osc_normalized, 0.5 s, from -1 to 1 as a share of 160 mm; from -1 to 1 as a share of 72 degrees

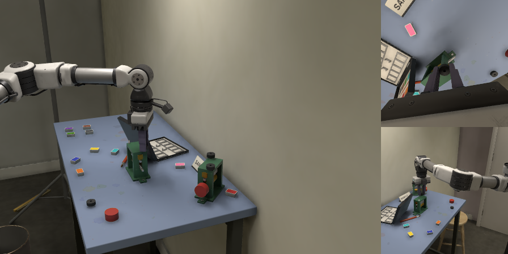R 793 33 114, 0 0 -100, -61 -79 0, 24. Base. Camera 304 -1002 603, 51 79 -35, 84 -54 0

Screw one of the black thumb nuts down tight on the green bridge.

[0.003, 0.000, -0.004, 0.001, -0.001, -0.820, 1.00, 0.000, 0.000, 0.000]
